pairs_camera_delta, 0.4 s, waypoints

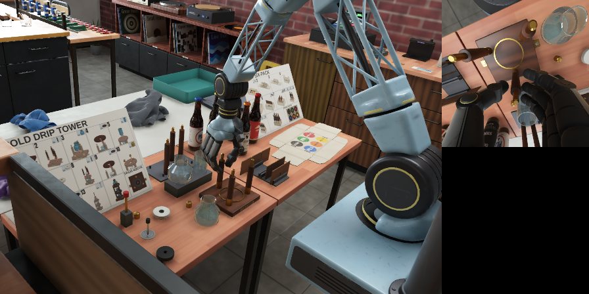R 4 53 1309, -10 88 46, -89 13 -43, 26, tips 0 -26 176, 30 23 178, 0 24 179, -30 24 178. Base. Camera 772, 10 -88 -46

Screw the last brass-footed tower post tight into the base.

position x=+1 y=+0 z=+0 rotation rx=+4.8 ry=-46.0 rz=-24.0 grip=-5 thumb thumb_x=+0 thumb_y=+3 thumb_z=+0 index index_x=+0 index_y=-2 index_z=+0 middle middle_x=+0 middle_y=-4 middle_z=+0 ring ring_x=+0 ring_y=-3 ring_z=+0 | base forward=+0 left=+0 turn_left=+0.0
